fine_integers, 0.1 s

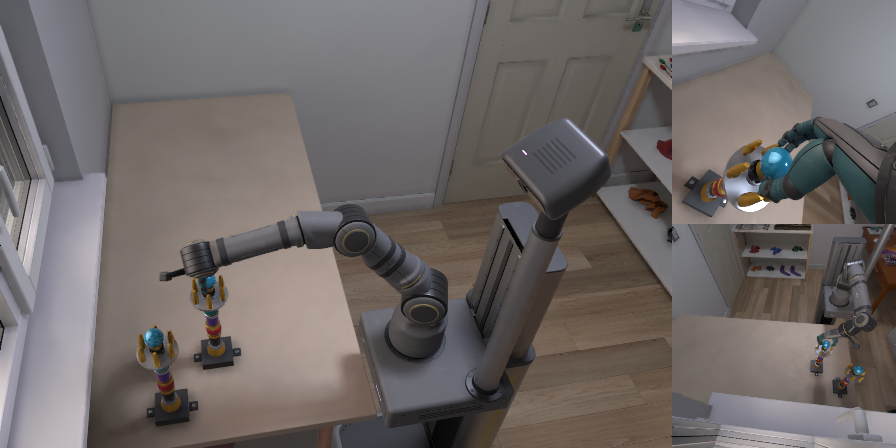R 541 -147 314, 0 -1 -100, -15 -99 1, 50, tips 12 8 105, 20 70 105, 5 71 106. Base. Camera 498 839 1453, -18 -69 -70, -98 20 5
54146,-14720,31369,31263,-2327,-20,4999,1224,793,10472,2000,7036,10527,549,7068,10552,0,0,0

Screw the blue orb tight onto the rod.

54175,-14766,31407,31038,4989,-46,5049,1235,762,10468,1995,7015,10526,549,7099,10549,-3,10,-1
